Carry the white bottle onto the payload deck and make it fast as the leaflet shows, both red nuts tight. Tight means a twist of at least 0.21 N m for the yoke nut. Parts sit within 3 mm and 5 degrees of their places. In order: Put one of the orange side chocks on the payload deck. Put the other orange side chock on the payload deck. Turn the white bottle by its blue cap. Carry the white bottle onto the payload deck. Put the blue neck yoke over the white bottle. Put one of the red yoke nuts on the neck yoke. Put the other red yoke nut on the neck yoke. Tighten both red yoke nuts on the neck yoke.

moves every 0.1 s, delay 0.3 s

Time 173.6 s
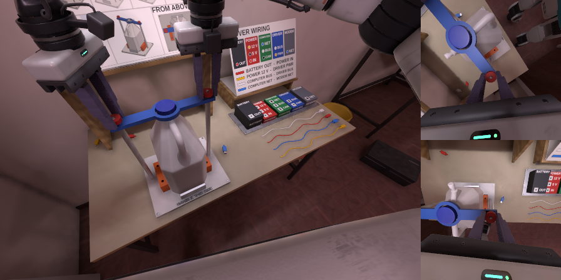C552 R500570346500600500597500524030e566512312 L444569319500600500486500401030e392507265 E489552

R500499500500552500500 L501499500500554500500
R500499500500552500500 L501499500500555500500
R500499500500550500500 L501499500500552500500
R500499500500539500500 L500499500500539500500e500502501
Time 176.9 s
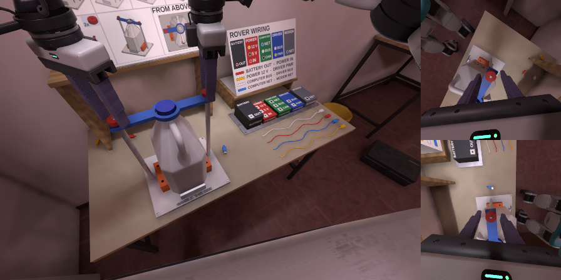C552 R500568347500600500522500403055e566507310 L444567319500600500409500542055e391513267 E489552

R528487497 L486487477
R535491496 L482491470e481496475
R537493496 L481494469
R533494497 L482495471
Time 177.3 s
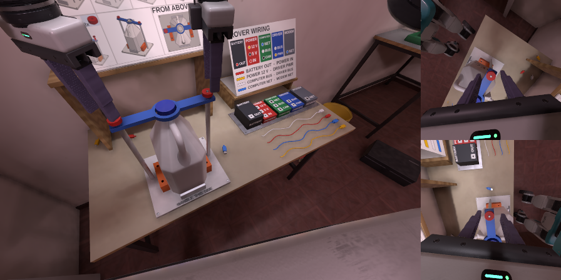C552 R504559346500600500522500403055e569503309 L442559315500600500409500542055e390510264 E489552

R525496498 L486496478
R516498498 L491497486
R507499499
L499500498
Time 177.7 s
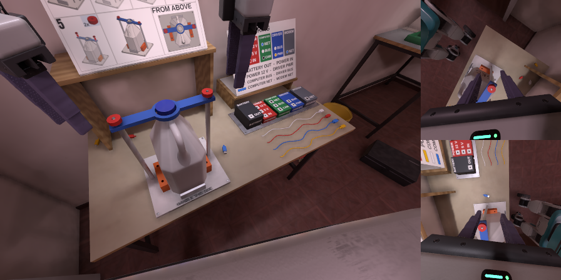C552 R519556345500600500522500403055e582502306 L434556303500600501409500542055e381510253 E489552

hold
R500500500 L500500500
hold
hold
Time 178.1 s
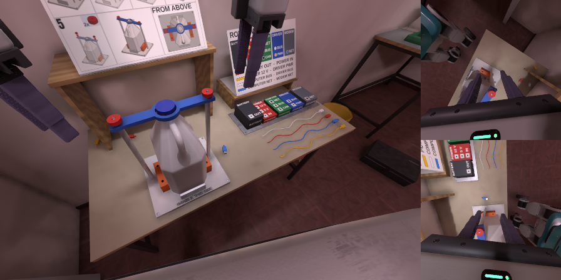C552 R524555344500600500523500403055e586502304 L432555299500600500409500542055e379510250 E489552

hold
R500501501
hold
hold
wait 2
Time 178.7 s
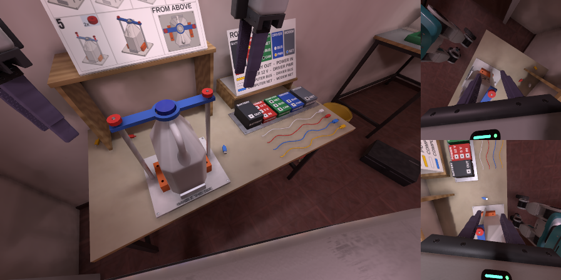C552 R524555344500600500522500403055e586502305 L432555299500600500409500542055e379510250 E489552

hold
hold
hold
hold
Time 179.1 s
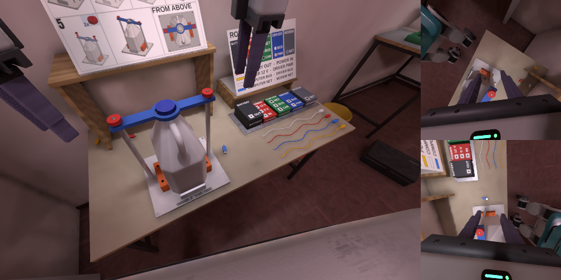C552 R524555344500600500522500403055e586502305 L432555299500600500409500542055e379510250 E489552

hold
hold
hold
hold
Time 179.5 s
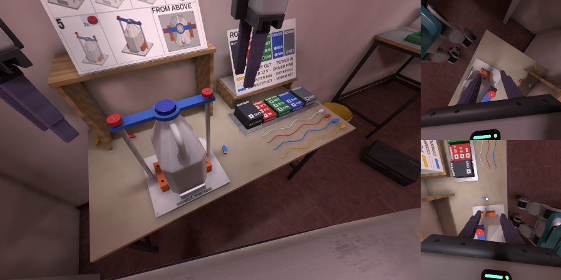C552 R524556344500600500522500403055e586502305 L432555299500600500409500542055e379510250 E489552

done
